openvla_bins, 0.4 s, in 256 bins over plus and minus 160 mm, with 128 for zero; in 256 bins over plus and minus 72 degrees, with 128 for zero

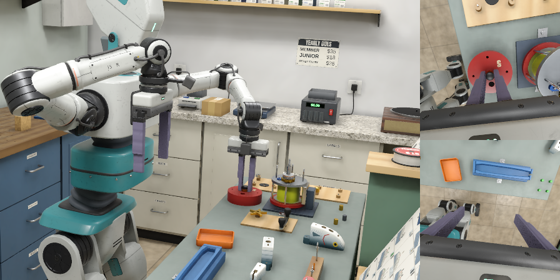R -140 48 1409, -5 97 23, -33 20 -92, 128. L 118 158 1974, -6 97 23, 95 12 -28, 21. Base. Camera 654, 5 -97 -23

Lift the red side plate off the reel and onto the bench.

128 128 128 128 128 128 255 128 128 128 128 128 128 67 128 128 128
